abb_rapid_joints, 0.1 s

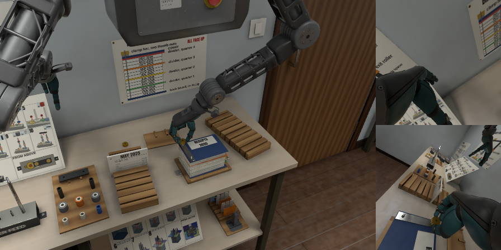R joints -1 45 -85 109 -12 -28 23, 88 -53 126, 1 -1 -100, 29 96 0, 18, tips 16 31 124, 24 65 125, 6 63 125, -11 43 56. L joints -54 35 13 134 18 -45 22, 284 348 295, 0 0 -100, -100 0 0, 96, tips 15 12 123, 21 -106 124, 4 -106 125, -13 -107 122. Torso joints 681. Base. Camera -777 295 915, 73 -31 -61, -39 -92 0
T_ROB_R: MoveAbsJ [-0.6,45.2,-84.7,108.8,-12.5,-28.4,23.1], vmax, fine, tool0;
T_ROB_R: g_MoveTo 17.8;
T_ROB_R: Set_thumb [15.6,31.4,124.0];
T_ROB_R: Set_index [23.7,65.1,125.1];
T_ROB_R: Set_middle [5.9,63.2,124.6];
T_ROB_R: Set_ring [-10.8,42.8,55.5];
T_ROB_L: MoveAbsJ [-53.8,34.6,13.2,134.4,18.1,-45.2,21.7], vmax, fine, tool0;
T_ROB_L: g_MoveTo 96.0;
T_ROB_L: Set_thumb [15.1,12.0,123.1];
T_ROB_L: Set_index [21.1,-105.7,124.2];
T_ROB_L: Set_middle [4.0,-106.2,125.3];
T_ROB_L: Set_ring [-12.5,-106.9,121.5];
Set_torso [681.0];
Set_base [0.0,0.0,0.0];

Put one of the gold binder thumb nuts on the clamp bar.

T_ROB_R: MoveAbsJ [-0.7,44.9,-84.6,108.2,-12.6,-28.1,23.2], vmax, fine, tool0;
T_ROB_R: g_MoveTo 3.1;
T_ROB_R: Set_thumb [16.9,40.5,121.5];
T_ROB_R: Set_index [22.8,59.1,123.7];
T_ROB_R: Set_middle [5.7,61.1,123.6];
Set_base [0.0,0.1,0.0];
